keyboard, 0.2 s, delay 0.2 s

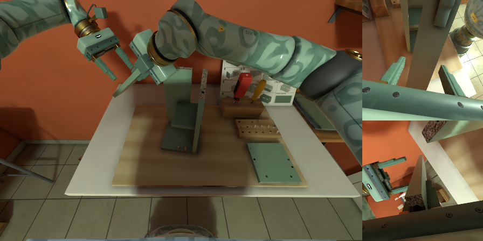R -127 224 372, -63 66 40, 55 75 -37, 15. L -203 249 431, 57 76 -32, -50 1 -87, 70. Base. Head 0 50. Camera 555, 0 77 64, 100 0 0

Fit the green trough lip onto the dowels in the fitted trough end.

R> d8 f1 s22 k4 e6 l2 x15 L> r1
